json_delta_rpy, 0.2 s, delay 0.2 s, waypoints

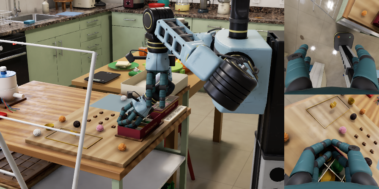R 458 -71 68, 70 5 -72, 35 -89 28, 0, tips 19 -8 131, 19 6 130, -19 8 131, -19 -7 131. L 302 280 313, 0 0 -100, 0 -100 0, 112, tips 19 66 131, 19 -66 131, -19 -66 131, -19 66 131. Base. Camera 223 1393 708, 10 -94 -33, -99 -11 0

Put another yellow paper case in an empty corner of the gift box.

{"right": {"position": {"x": 0.0, "y": 0.0, "z": 0.1}, "grip": 0.05, "thumb": {"thumb_x": -0.3, "thumb_y": -2.3, "thumb_z": 0.5}, "index": {"index_x": 0.0, "index_y": 4.6, "index_z": 1.0}, "middle": {"middle_x": 0.0, "middle_y": 3.1, "middle_z": 0.0}, "ring": {"ring_x": 0.0, "ring_y": -3.8, "ring_z": 0.0}}, "left": {"position": {"x": 0.2, "y": -0.2, "z": 0.0}, "rotation": {"roll": 0.0, "pitch": -0.1, "yaw": 0.0}}, "base": {"forward": 0.3, "left": -0.1, "turn_left": 0.1}}
